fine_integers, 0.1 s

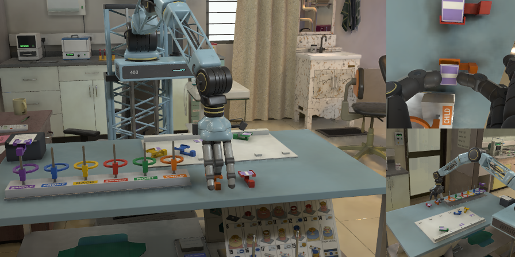R 910 68 42, 0 0 -100, 99 -11 0, 23, tips 0 -26 158, 30 98 175, 0 20 160, -30 102 174. Base. Camera 2092 -330 524, -93 26 -27, 27 96 -1
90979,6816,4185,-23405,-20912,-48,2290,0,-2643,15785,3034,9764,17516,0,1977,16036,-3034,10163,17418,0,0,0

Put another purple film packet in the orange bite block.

90986,6816,3684,-23231,-21104,-45,826,0,-1973,15477,3034,9500,17611,0,969,15532,-3034,10741,16970,3,1,-1
